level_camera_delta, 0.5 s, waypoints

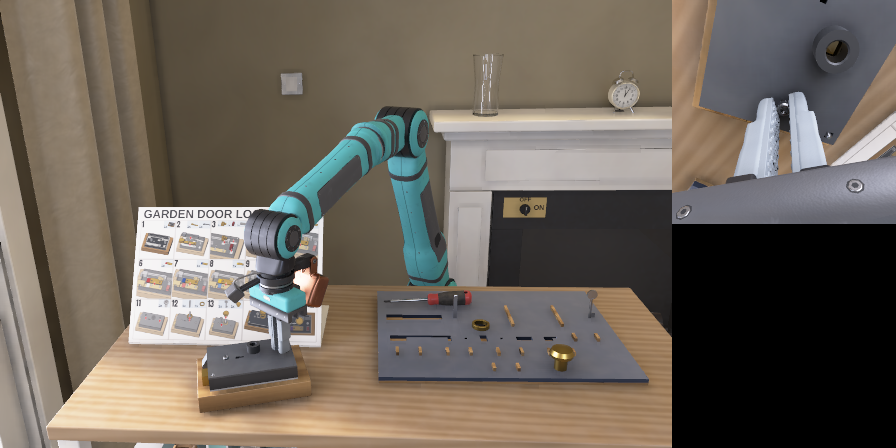R -123 604 1044, 0 100 1, -72 0 70, 10. Camera 681, -1 33 94, 100 3 0

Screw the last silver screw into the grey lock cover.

R500500500500570500490
